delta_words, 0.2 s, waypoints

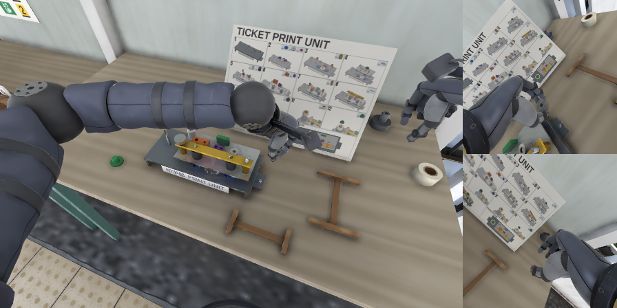R 358 320 331, 0 100 0, 18 0 98, 19, tips 15 23 125, 15 71 126, 6 43 74, -10 41 66, -21 39 60. L 111 416 351, 0 100 1, -66 1 -75, 22, tips 16 -26 124, 24 -63 125, 6 -63 126, -10 -41 58, -21 -41 52. Base. Head 0 50. Camera 1372, -1 77 64, 100 1 0

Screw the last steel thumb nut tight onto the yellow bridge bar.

R right 0 close 1t501500500i500500500m500500500r500501500l500500500 L left 24 up 16 near 8 ccw 10 close 15t500484496i499507498m500509497r499499499l500500500 B500500500
